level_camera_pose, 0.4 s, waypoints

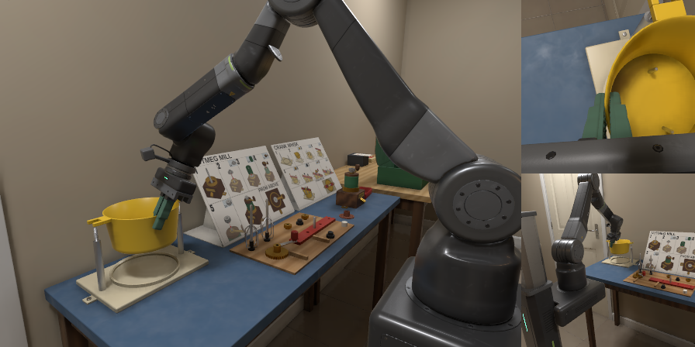R -241 267 694, -39 90 -21, -68 -13 72, 4. Base. Camera 434, 0 21 98, 100 0 0
R440567424461590479432487572004 B500500500

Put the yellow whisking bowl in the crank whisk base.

R439569424458588480432484571000
